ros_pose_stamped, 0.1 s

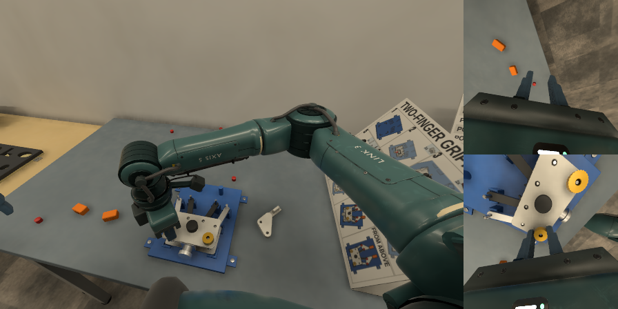R 369 51 65, 0 0 -100, -97 -26 0, 24. L 430 349 171, 0 0 -100, -48 88 0, 31. Base. Head -17 40. Camera 110 -25 484, 73 -22 -64, -29 -96 0
right_pose: {position: {x: 0.3688, y: 0.0510, z: 0.0646}, orientation: {x: -0.793, y: 0.609, z: 0.000, w: 0.001}}
right_gripper: {position: 0.0243}
left_pose: {position: {x: 0.4299, y: 0.3494, z: 0.1706}, orientation: {x: 0.246, y: -0.969, z: 0.001, w: 0.001}}
left_gripper: {position: 0.0313}
base: {forward: 0.0000, left: 0.0000, turn_left: 0.000}
head: {pan: -0.294, tilt: 0.701}

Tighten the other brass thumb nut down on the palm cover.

right_pose: {position: {x: 0.3689, y: 0.0510, z: 0.0646}, orientation: {x: -0.794, y: 0.607, z: 0.000, w: 0.001}}
right_gripper: {position: 0.0155}
left_pose: {position: {x: 0.4300, y: 0.3493, z: 0.1705}, orientation: {x: 0.246, y: -0.969, z: 0.000, w: 0.000}}
head: {pan: -0.291, tilt: 0.701}
